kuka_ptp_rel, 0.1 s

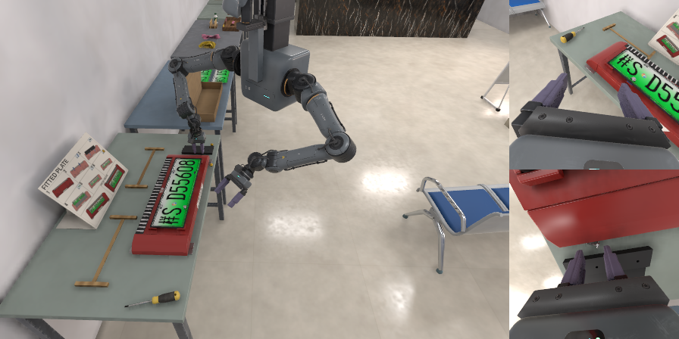R joints 64 61 -105 119 -62 -29 -83, 297 -288 43, -1 0 -100, 71 -71 0, 36. L joints 63 65 -106 124 17 -52 -101, 515 238 196, 84 -9 -53, -10 -99 1, 94. Torso joints 547. Base. Camera 1020 943 1100, -53 -54 -66, -72 69 1

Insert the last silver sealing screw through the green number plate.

R: PTP_REL {A1 -0.16, A2 -0.10, A3 -0.04, A4 -0.23, A5 0.23, A6 -0.07, A7 -0.19}
